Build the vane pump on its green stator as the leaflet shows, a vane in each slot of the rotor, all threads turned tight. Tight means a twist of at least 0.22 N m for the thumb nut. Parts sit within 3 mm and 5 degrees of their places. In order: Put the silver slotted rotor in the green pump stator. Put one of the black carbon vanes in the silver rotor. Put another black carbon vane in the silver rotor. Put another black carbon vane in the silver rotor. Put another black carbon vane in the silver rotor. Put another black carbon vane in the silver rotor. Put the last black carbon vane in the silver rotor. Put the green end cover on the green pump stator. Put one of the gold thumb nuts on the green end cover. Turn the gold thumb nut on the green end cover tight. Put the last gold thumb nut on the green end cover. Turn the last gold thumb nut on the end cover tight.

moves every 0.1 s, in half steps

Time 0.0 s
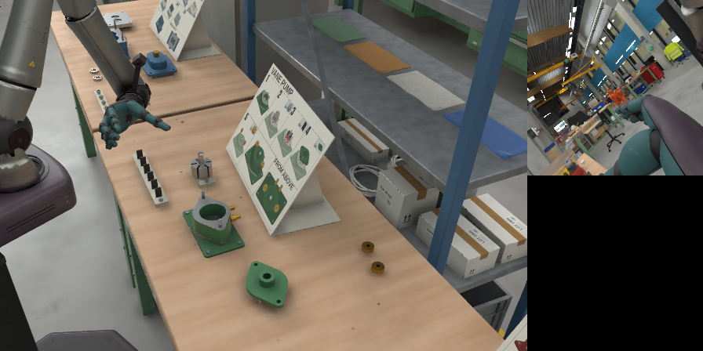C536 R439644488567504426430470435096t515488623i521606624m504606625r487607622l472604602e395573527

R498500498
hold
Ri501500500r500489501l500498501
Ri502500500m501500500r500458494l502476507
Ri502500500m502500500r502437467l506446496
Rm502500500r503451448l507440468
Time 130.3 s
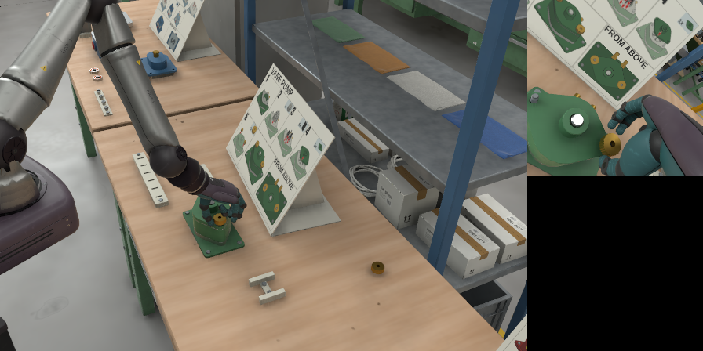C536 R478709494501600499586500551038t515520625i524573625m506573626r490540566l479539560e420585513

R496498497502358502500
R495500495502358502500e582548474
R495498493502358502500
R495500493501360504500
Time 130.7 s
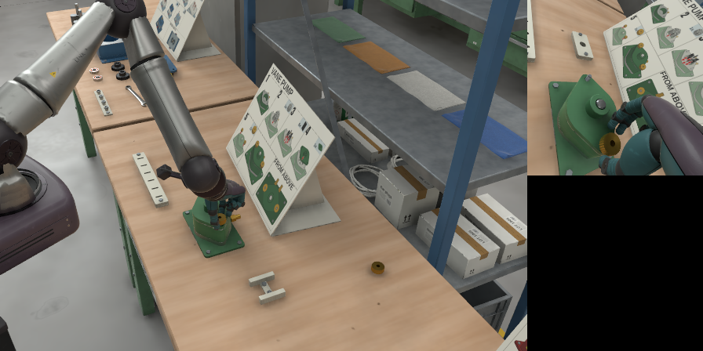C536 R477709494501600499523500597038t515520625i524573625m506573626r490540566l479539560e433592508

R497498493501360504500e542556493
R499500494500360502500
R499500496500358502500
R497500495500360502500
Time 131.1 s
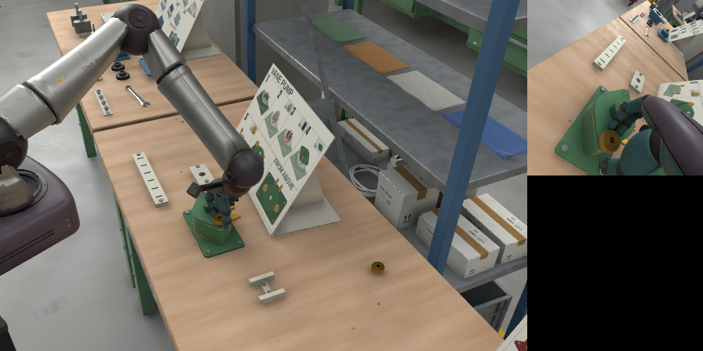C536 R478708494501600500446501584036t515520625i524572625m505569625r490540566l479539560e439600508

R494500497500358502500
R494500499500358502500m501506501
R498498500498358500500
R500498498498360500500e445538545
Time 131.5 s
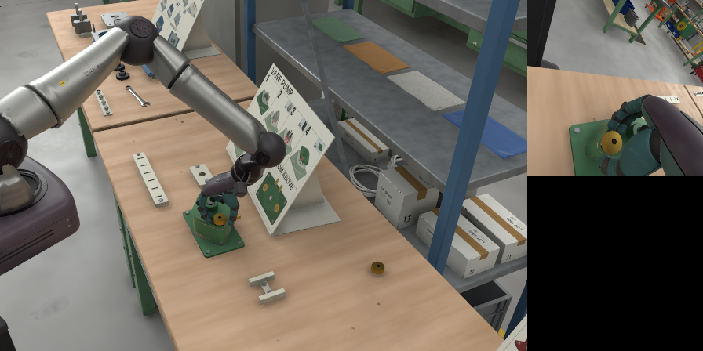C536 R477709494500600500402500520037t515520624i524572625m506573626r490540566l479539560e436607512

R500500498498360500500m500499500
R500500498498360502500m500499500
R500500500498360502500
R500498498498360500500
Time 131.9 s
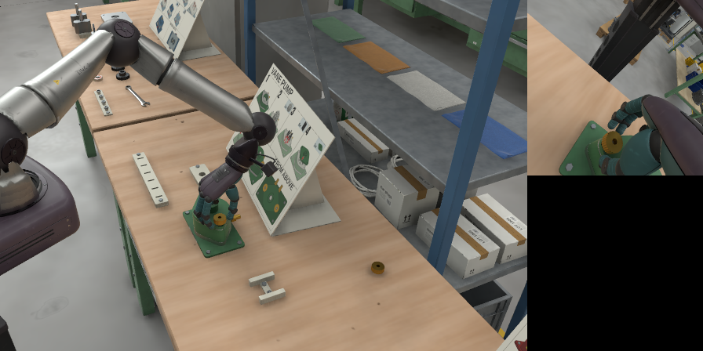C536 R477709493500600500417500444037t515521624i524572625m507573626r490540566l479539560e424611520

R500498498500360500500
R498498498500358500500
R498498500498382500500e392496528
R498498500498424500500
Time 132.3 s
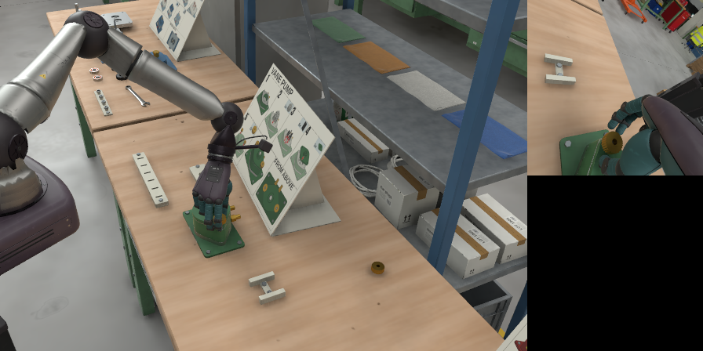C536 R477709493499600501480501402037t515521624i524572625m507573626r490540566l479539560e406609526

hold
hold
hold
hold
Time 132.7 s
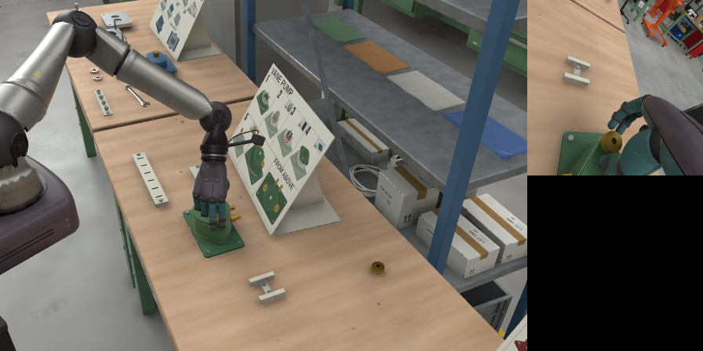C536 R477709494500600500496500400037t515521624i524572625m507573626r490540566l479539560e401609527

Rt500505500i500496501m500494500
hold
Rt500505500i500495500m500494500
Rt500505500i500493500m500494500
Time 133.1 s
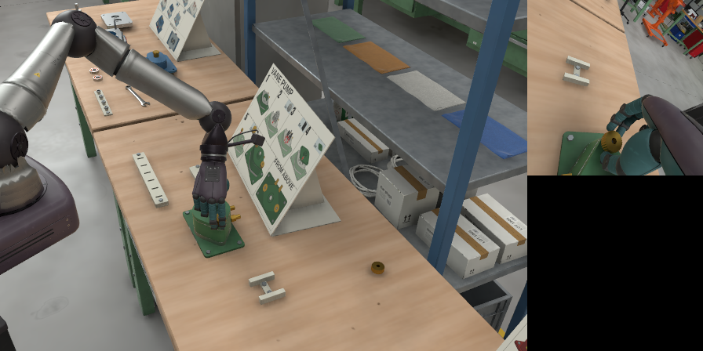C536 R477709494500600500496500400026t515526625i524568626m507566626r490540566l479539560e401609527

Rt500504500i500493500m500494500
Rt500501500i500498500m500499500
Rt500507498i499497498m500497498r500500499l500500499
Rt501514496i498494498m499494497r500500497l501500497
R500500498500508500500t501518494i498492497m499491496
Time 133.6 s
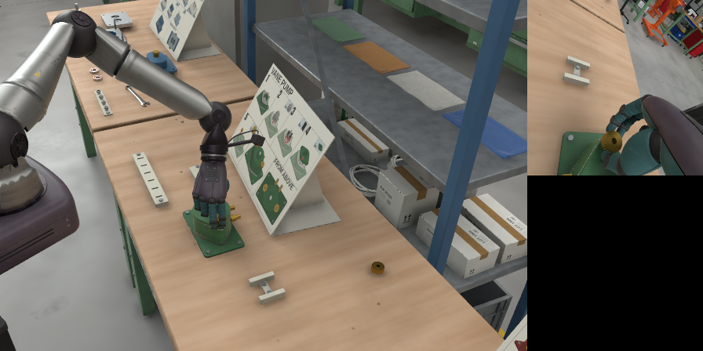C536 R477709494500600500496500400023t515528624i524566626m506565626r490540564l479539558e401609527

R500498498500544498500t502517495r500500497l501501497
R501498496500588498500i499490497m500490496r500500497l501501497
R500498498500620500500
R500498498502634500500m500491497r500500497l500500498
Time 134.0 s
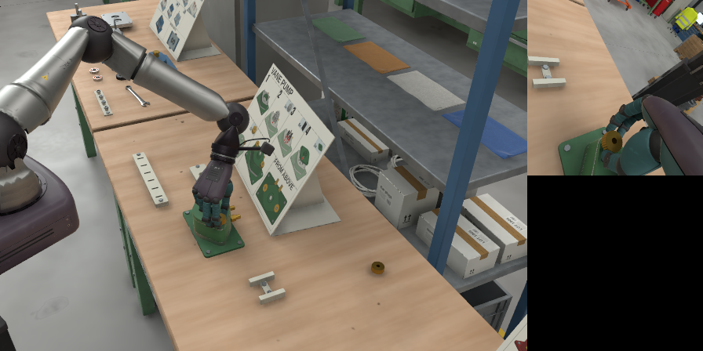C536 R477709494501600500450500413022t515528624i524565625m506564625r490540561l479540554e410611525

R500498498502638502500
R500498498502640500500r500501497l500500498
R500498498502642502500
R500498498502642500500
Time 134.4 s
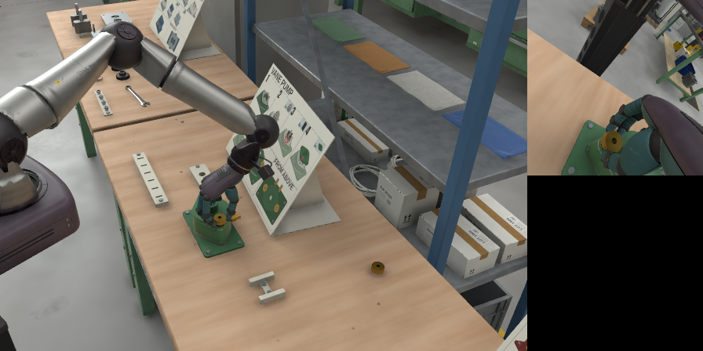C536 R477709494501600499403501475022t515528624i524565625m506564625r490541558l479540552e427612518

R500498498502642500500t501517495r499501498l500501499
R500498498502640500500
R500498498502640500500
R502498500502642500500r500502499l500501499
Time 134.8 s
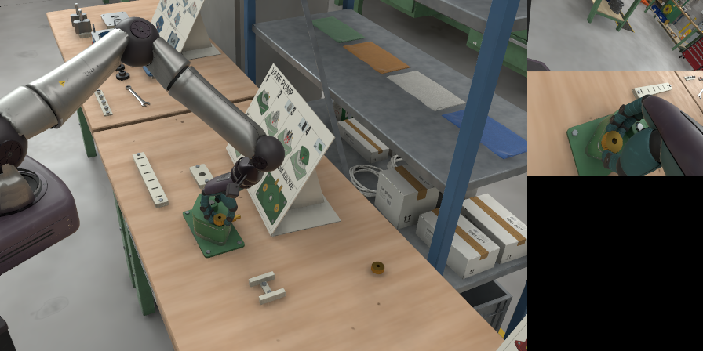C536 R477709494500600499414501552022t514528624i524565625m506564625r490542556l478541551e437607511

R502498500502642500500e510456479
R502498498502642500500
R500498498502640500500
R502498498500640498500
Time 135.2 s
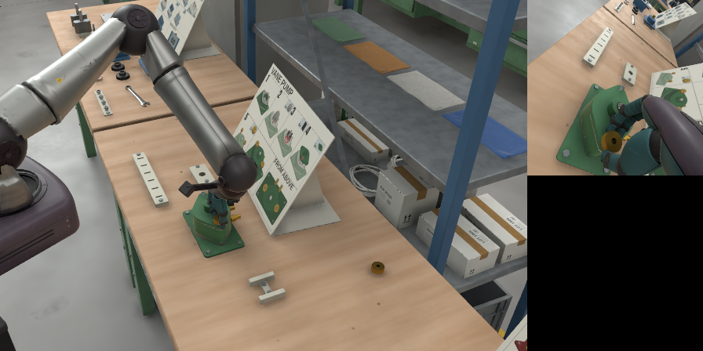C536 R477709494499600500479500598022t515527624i524565625m506564625r490543556l478542551e438599508

R500498498500640498500e458448509
R500498498500640498500
R500498498500640500500e431454522
R500498498500640500500
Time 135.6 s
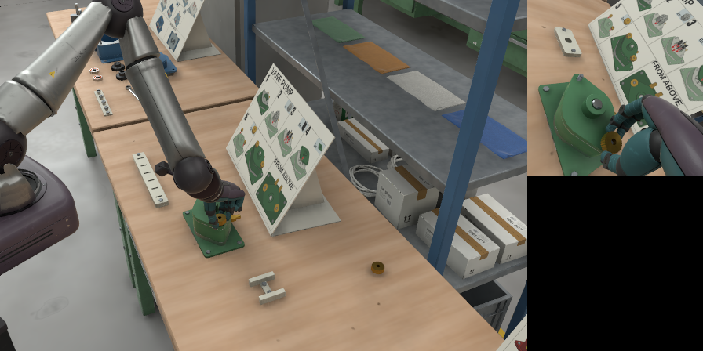C536 R477709494499600500555500583022t515526624i524564625m506563625r490543556l478542551e430591510

R500498498500638498500
R501498496498640498500t502519495i498493498m500494497e395470534
R501498496498640498500
R501498496498640500500
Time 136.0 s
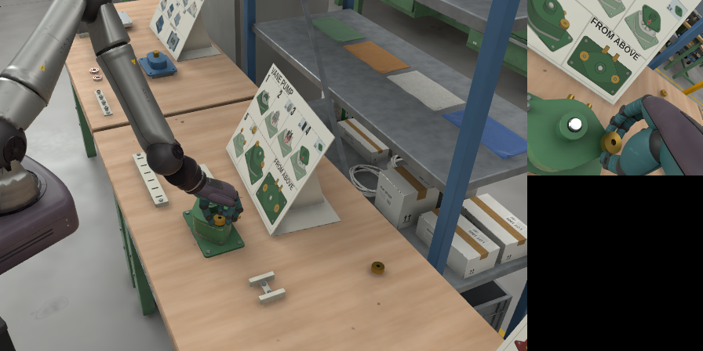C536 R477709493500600500598500519022t516525624i524563625m506562625r490543556l478542551e415585515

R498498498500640498500
R498498500500640500500
R498498500500640500500e426550538
R498498500500640500500
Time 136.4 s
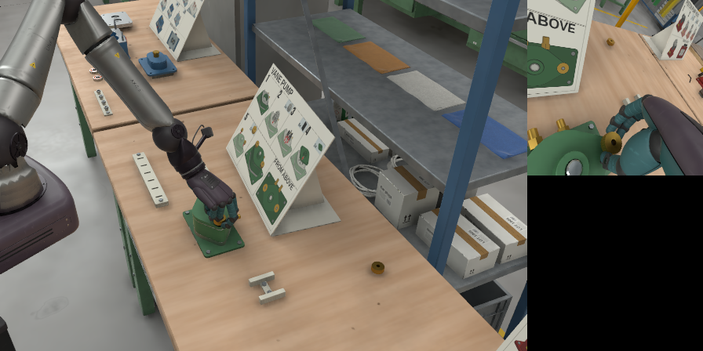C536 R477709493500600501582501442022t515526624i523563625m506562625r490543556l478542551e400588520

R498498502498640500500e494562525
R500498502498640500500
R500498500498638500500
R500498500498638502500
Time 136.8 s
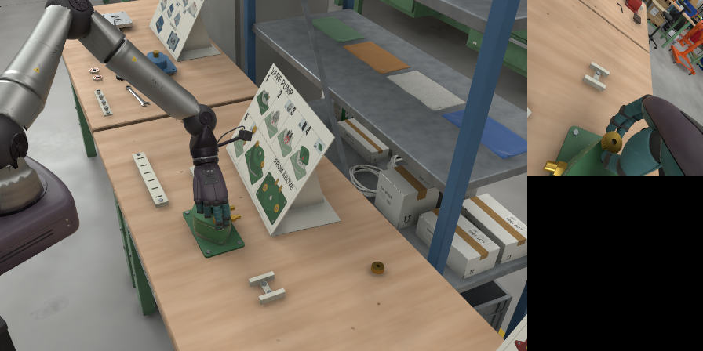C536 R477709493501600501515501401022t515527624i524564625m506563625r490543556l478542551e402598524

R500498500500638502500
R502498500500632502500
R502498500500594502500
R502498498500552502500
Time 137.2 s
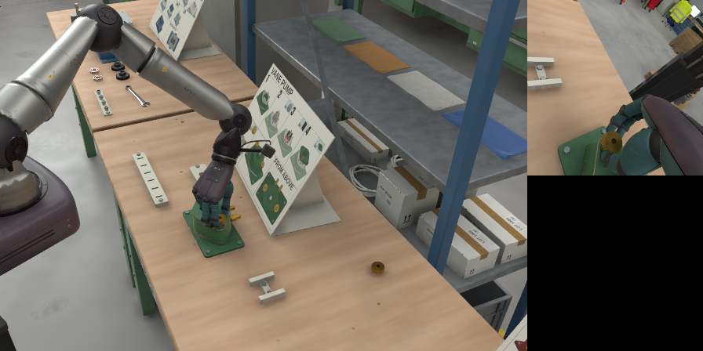C536 R477709494501600500450500413022t515527624i524565625m507564625r490543556l478542551e416604521

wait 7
R503498496
hold
hold
Rt501509498i500496499m500496499
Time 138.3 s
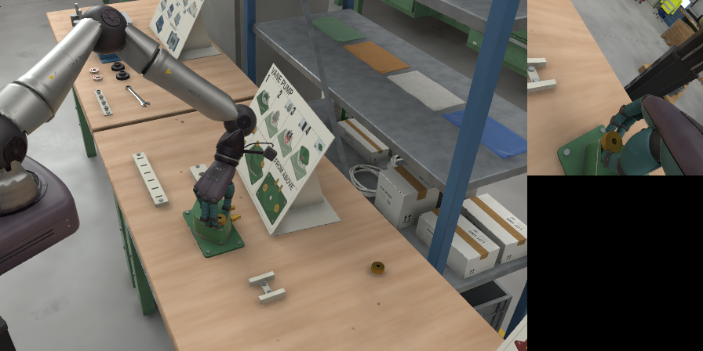C536 R477709494500600500446500416023t515527624i524565625m506564625r490543556l478542551e419604521

Rt501500500i501500500m500499500
Rt500498500i500502500m500502500
Rt500496500i499504500m500504500
R500498498t500494500i499507500m500508500r500499502l500499501
Rm500508500r500496504l501498505
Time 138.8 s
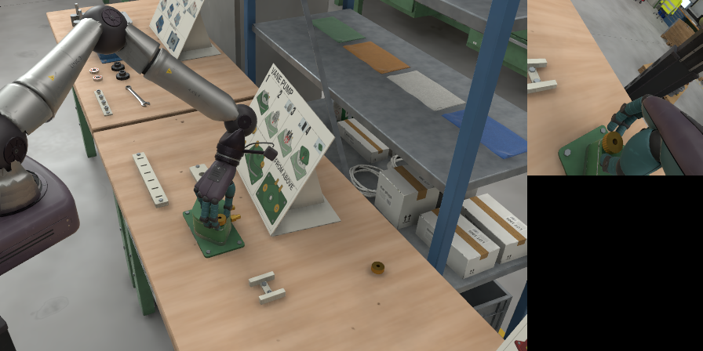C536 R477709493500600500446500416034t515522624i523571626m506571626r490542557l478541551e419604520

Rt500498500m500504500r500499505l500499504
Rr500499503l501498504
R500500498500476500500r500501504l501499504
R501500496500434500500l501499504
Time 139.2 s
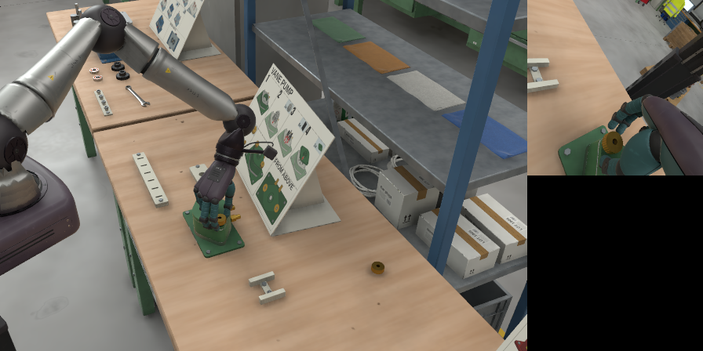C536 R477709493500600500452500412037t515521624i523573626m506573625r490541562l479539557e418604521

R500498498500394500500r500501503
R498498498500372500500r500500502
R498496498500362500500l500500501
R498498498498360500500r500499501
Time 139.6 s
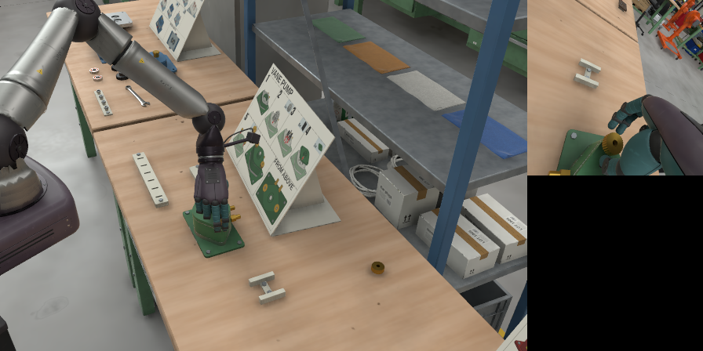C536 R477709493500600501520501402037t515521624i523573626m506573625r490541565l479539559e405599523

R500498498498358500500r500499501
R500498500498358500500
R500498498500358500500
R500498498500358498500
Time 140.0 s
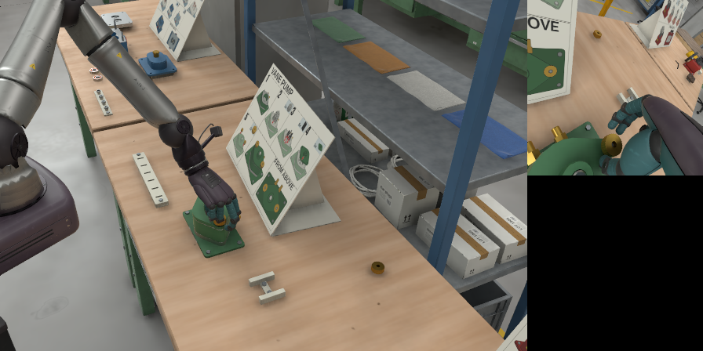C536 R478709493499600500584501446037t515521624i523573626m506573625r490540566l479539560e399590521

R498498498500358498500e569456465
R496498499500358498500
R494500501502358500500e604488461
R493500503504360501500
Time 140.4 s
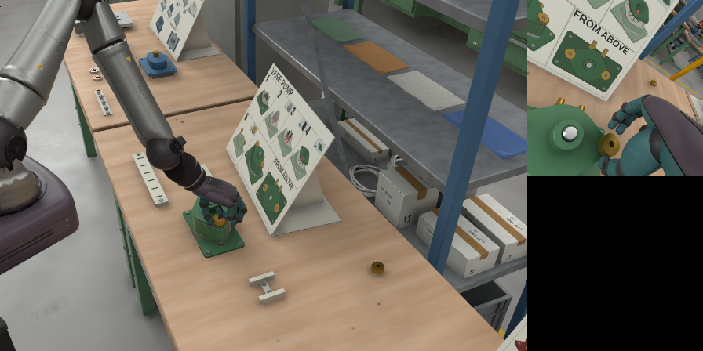C536 R478709493500600498599500514038t515520625i523573626m506573625r490540566l479539560e412584516

R494500501504360503500
R494500499504360503500t500501500e607526460
R496498497502358502500
R495500495502358502500e582546472
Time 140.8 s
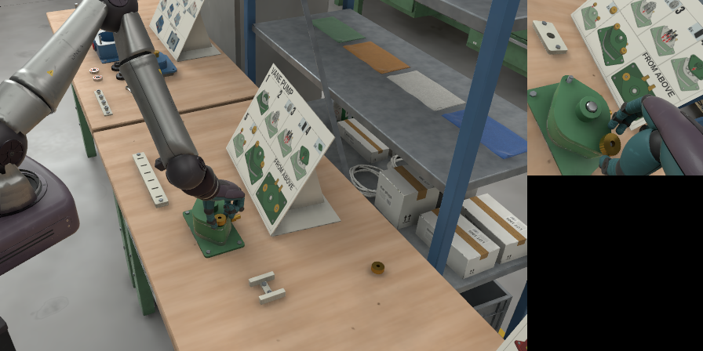C536 R478709494501600499551500586038t515521625i523573626m506573625r490540566l479539560e428588509

R497498493502360502500
R497500493502360502500
R497500493500360502500e542556493
R497500493500358502500
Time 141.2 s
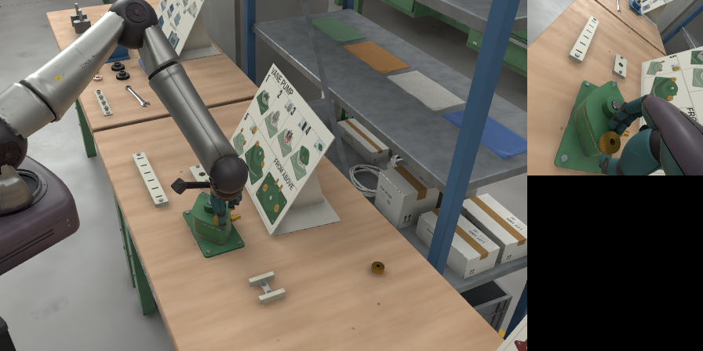C536 R477709494501600500474500596037t515521625i523572625m506573625r490540566l479539560e438595506

R497498493500358502500
R497498495499360504500
R494500497500360502500e489554527
R496500499498358502500m501506501
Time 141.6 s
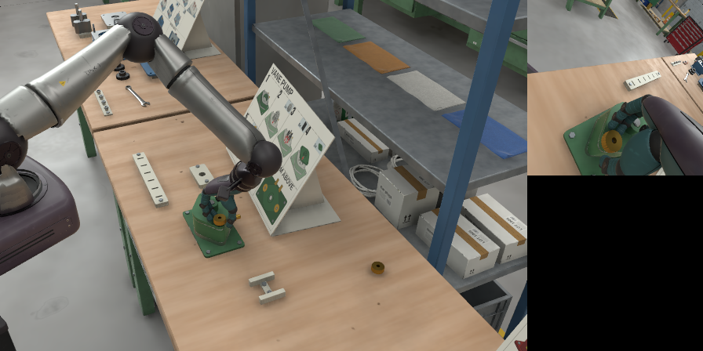C536 R477709494501600501412500548037t515521625i523573625m506572625r490540566l479539560e439603508

R498500500498358500500m500502500
R500500498498360500500
R500500498498360500500m500499500
R500498498498360500500m500499500
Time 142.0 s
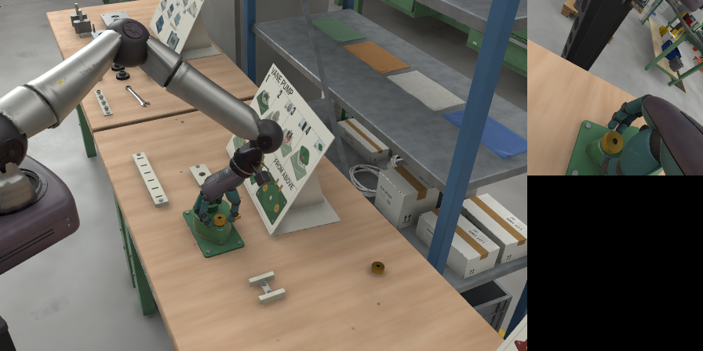C536 R477709493501600500404501470037t515521625i523573625m507573625r490540566l479539560e431609515

R500498500498360502500
R500498498498360502500
R500498498498360500500
R500498498500360500500e376492537
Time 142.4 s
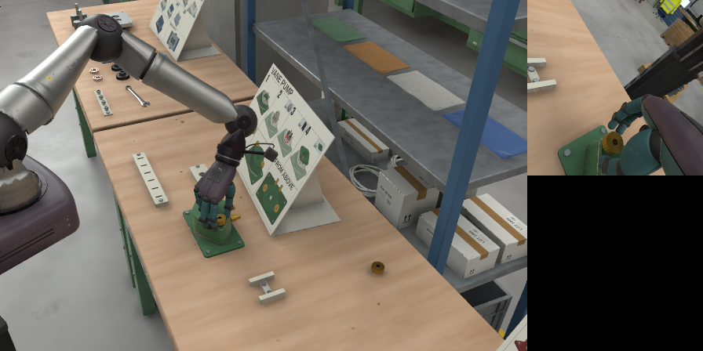C536 R477709493500600500454500411037t515521625i523573625m506573625r490540566l479539560e416610523

R500498498500384500500e385504531
R500498498498426500500
R500498498
R500498498498488498500
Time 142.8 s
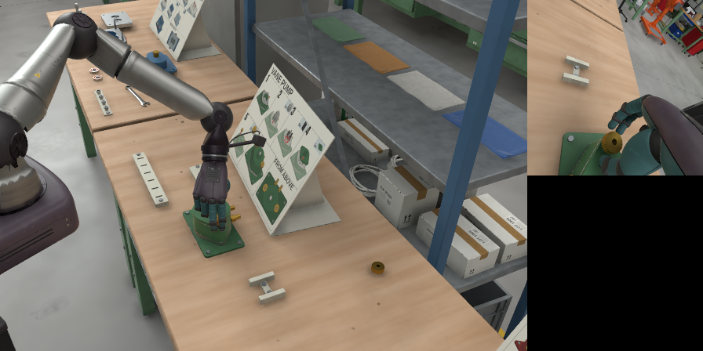C536 R477709494500600500495500400037t515521625i523573625m506573625r490540566l479539560e402610527

hold
hold
Rt500506500i500495500m500495500
R501500496
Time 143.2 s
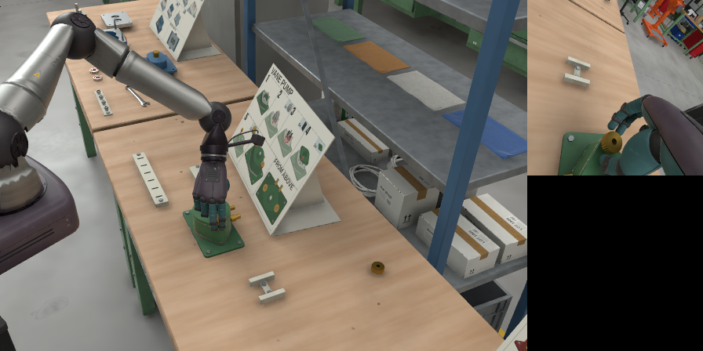C536 R477709494500600499496499400031t515524625i523570626m506570625r490540566l479539560e400610527

Rt500505500i500495500m500495500
Rt500505500i500495500m500495500
Rt500499500i500495500m500495500
Rt500499500i500494500m500495500
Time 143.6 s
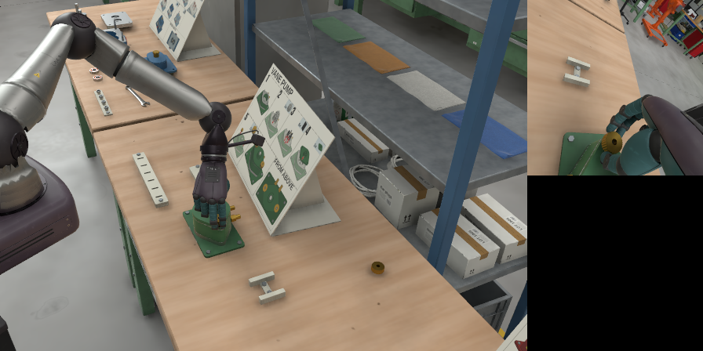C536 R477709493500600499496499400025t515526625i524565626m506566626r490540566l479539560e400610527

Rt501506498i500498499m500498499
Rt501515497i500497499m500497498r500500498l500501498
Rt502521495i499494498m499494497r500500497l501500497
Ri499492498m499492497r500500497l501500497
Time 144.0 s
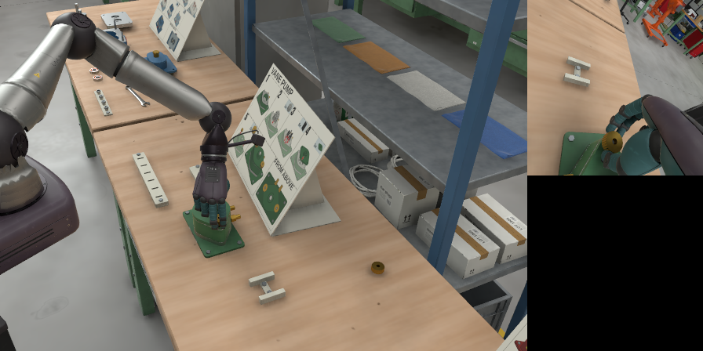C536 R477709494500600500496500400022t515528624i524565626m506565625r490540563l479539557e400610527

R501498496502508500500i499491497r500500497l501501497
R501500496502544500500t502518495m500491497r500500497l501500497
R499500496502588500500r500500497l500500498
R500500498500620500500r500500497l500500498
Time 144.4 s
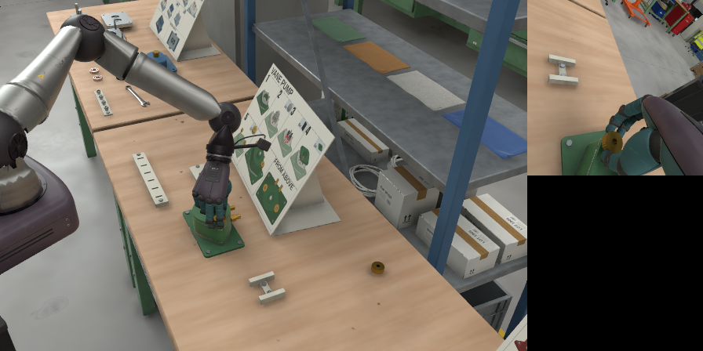C536 R477709494501600500467501405022t515528625i525564625m506565625r490540560l479539554e405611526

R500500498500634502500
R500500498500638502500i498492498r500501498l500501498
R500500498502640502500
R500500500502640500500
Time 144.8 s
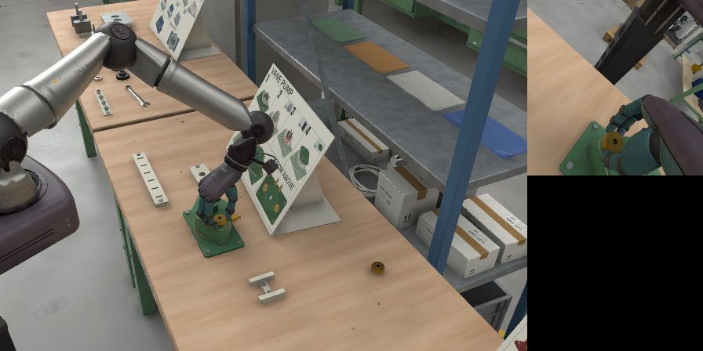C536 R477709493501600499410500456022t514528625i524564625m506565625r490541558l479540552e423613520

R500500500502642500500r499501499l500501499
R500500500502642500500
R502500500502642500500
R502500500502640500500t503518495r500501499l500501499
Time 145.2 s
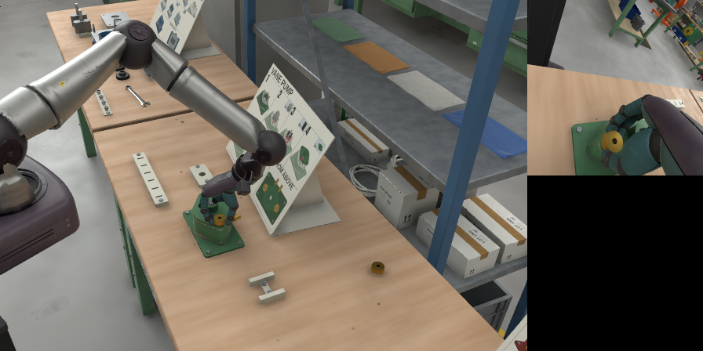C536 R477709494501600499406501534022t515528625i524565626m506565625r490542557l478541551e435609513

R502500500502640500500e525462472
R502500500502640500500
R502500498502640500500
R502500498502640498500e487448492
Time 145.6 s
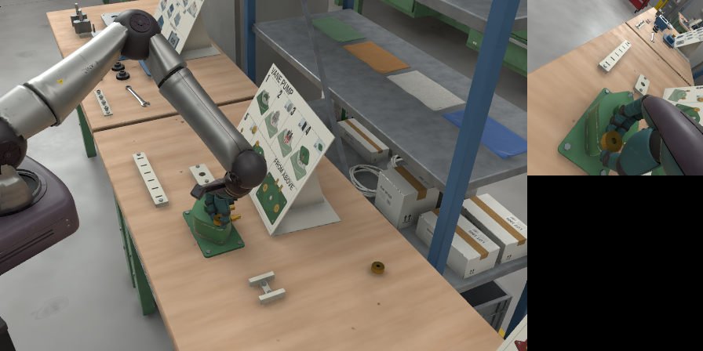C536 R477709494500600500459500591022t517528625i524565626m506564625r490542556l478542551e438602509

R502498498500640498500
R502498498500638498500t499518494i498490497m500493497r500501500e460450507
R502498498500638500500
R502500498500638498500e433454521
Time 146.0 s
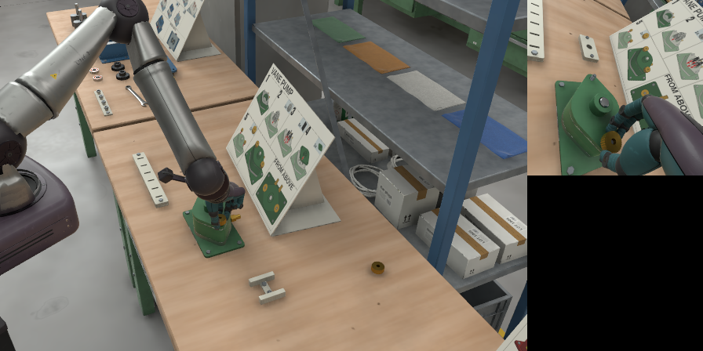C536 R477709494499600500536500593022t517527625i524564625m506563625r490543556l478542551e433594509

R503498496500640498500
R503498496500640498500e405462532
R501498496500640498500i498493498m500495499
R501498496498640498500
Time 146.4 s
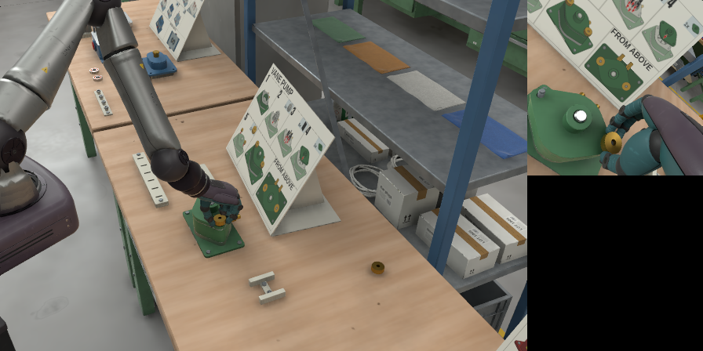C536 R477709494500600500592500539022t516526625i524563625m507563625r490543556l478542551e419587513

R501498496498640500500
R501498496500640500500
R499498496500640500500
R498500498500640500500e426548540
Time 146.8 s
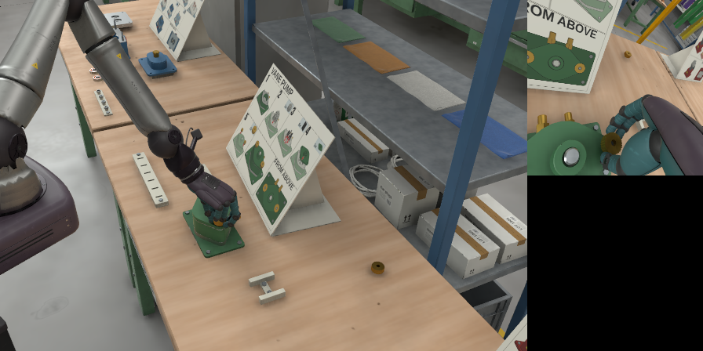C536 R477709493500600501592501461022t515525625i523563625m507562625r490543556l478542551e403586519

R498500500498632500500
R498498500498594500500
R498498500498552500500
hold
